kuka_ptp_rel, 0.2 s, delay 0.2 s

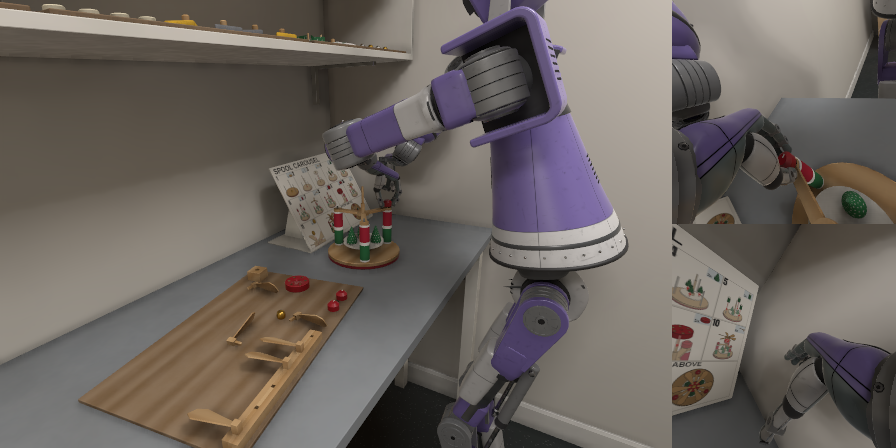R joints -63 132 30 108 25 -79 140, 490 -400 172, 27 -32 -91, 59 -69 42, 96, tips 15 -12 123, 21 106 124, 4 106 125, -13 107 122. L joints 81 1 -86 67 103 -66 -68, 384 -167 156, 2 -3 -100, 58 82 -1, 21, tips 17 -28 124, 24 -65 125, 6 -65 125, -10 -43 56. Torso joints 520. Base. Camera -135 899 501, 53 -78 -33, -84 -54 -4

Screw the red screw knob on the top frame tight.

R: PTP_REL {A1 -0.19, A2 0.08, A3 0.01, A4 -0.17, A5 0.02, A6 0.10, A7 0.03}
L: PTP_REL {A1 1.40, A2 4.49, A3 -4.29, A4 9.90, A5 -10.62, A6 11.22, A7 26.59}
L: GRIP(26.6)
L: SET_thumb({thumb_x 0.7, thumb_y 1.5, thumb_z 0.3})
L: SET_index({index_x 0.2, index_y -2.3, index_z 0.2})
L: SET_middle({middle_x 0.0, middle_y -2.5, middle_z 0.2})
